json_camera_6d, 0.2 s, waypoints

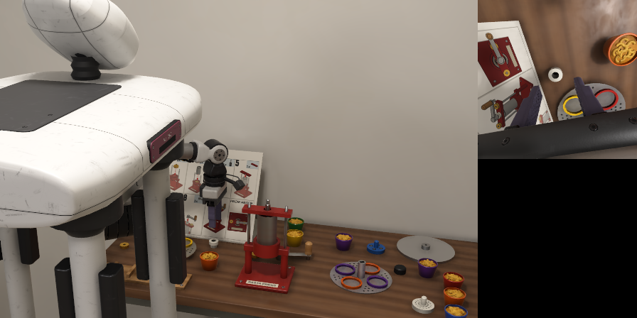R -74 189 1814, -1 94 33, -25 32 -92, 50. Base. Camera 874, 1 -94 -33
{"arm": {"position": [-0.074, 0.189, 1.814], "rotation": [0.969, 0.088, -0.229, -0.246, 0.316, -0.917], "gripper": 0.050}, "base": [0.000, 0.000, 0.000]}

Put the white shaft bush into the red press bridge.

{"arm": {"position": [-0.079, 0.221, 1.832], "rotation": [0.969, 0.089, -0.229, -0.246, 0.320, -0.915], "gripper": 0.050}, "base": [0.000, 0.000, 0.000]}
